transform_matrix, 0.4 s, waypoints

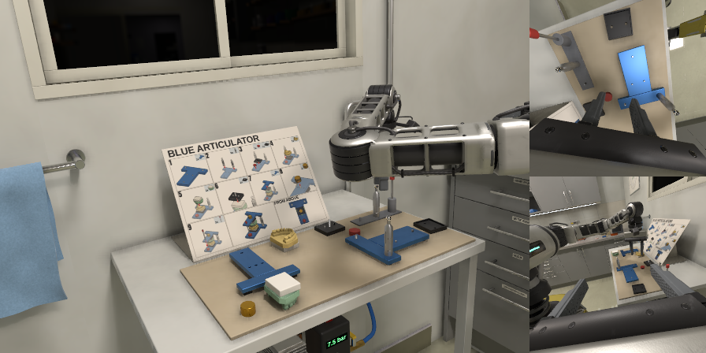R 342 -116 269, 0 99 -15, 100 1 6, 110. L 440 240 152, -1 1 -100, -92 39 1, 43. Base. Camera -372 860 474, 90 -34 -28, -38 -92 -8
right matrix: -0.060 0.998 -0.002 0.342 0.146 0.011 0.989 -0.116 0.987 0.059 -0.147 0.269; gripper: 0.110
left matrix: -0.394 -0.919 -0.005 0.440 -0.919 0.394 0.005 0.240 -0.003 0.007 -1.000 0.152; gripper: 0.043
base: 0.000 0.000 0.000

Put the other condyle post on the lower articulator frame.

right matrix: -0.059 0.998 -0.003 0.342 0.146 0.012 0.989 -0.116 0.988 0.058 -0.146 0.270
left matrix: 0.098 -0.995 -0.002 0.482 -0.995 -0.098 0.005 0.216 -0.005 0.001 -1.000 0.148
